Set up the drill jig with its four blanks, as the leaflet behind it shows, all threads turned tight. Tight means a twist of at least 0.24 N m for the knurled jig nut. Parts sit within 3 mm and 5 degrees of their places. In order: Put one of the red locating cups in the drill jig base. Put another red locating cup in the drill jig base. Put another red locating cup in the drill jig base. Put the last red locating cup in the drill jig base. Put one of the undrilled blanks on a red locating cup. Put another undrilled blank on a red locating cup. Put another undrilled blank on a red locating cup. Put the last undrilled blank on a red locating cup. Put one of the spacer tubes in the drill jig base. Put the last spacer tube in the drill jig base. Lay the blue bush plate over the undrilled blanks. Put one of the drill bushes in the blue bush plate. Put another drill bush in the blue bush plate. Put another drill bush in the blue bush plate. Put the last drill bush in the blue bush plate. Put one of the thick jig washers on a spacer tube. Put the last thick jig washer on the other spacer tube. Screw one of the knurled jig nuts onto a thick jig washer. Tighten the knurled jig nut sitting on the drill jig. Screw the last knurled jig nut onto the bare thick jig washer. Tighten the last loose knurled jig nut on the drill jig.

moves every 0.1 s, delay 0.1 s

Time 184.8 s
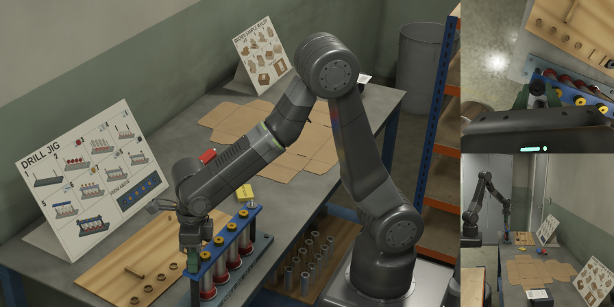C531 R486746536500600500505500600033e552622536

R501500500500525500500
R501500500500547500504
R501500500500558500500
R501500500500560500500
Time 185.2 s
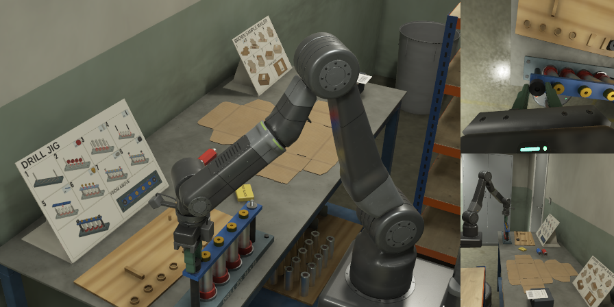C531 R486746536500600500539500592033e552622536

R501500500500560500500
R501500500500560500500
R501500501500560500500
R501500501500560500500
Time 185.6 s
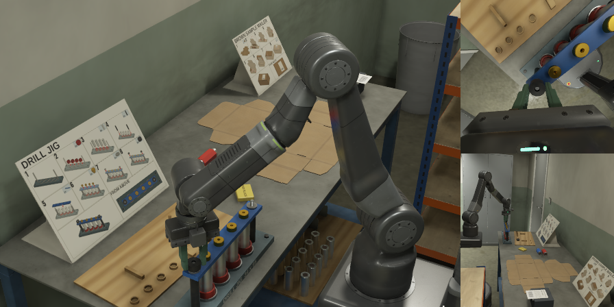C531 R486746536500600500596500529033e552622536

R501500501500560500500
R501500501500561500500
R501500501500561500500
R502500500500560500500
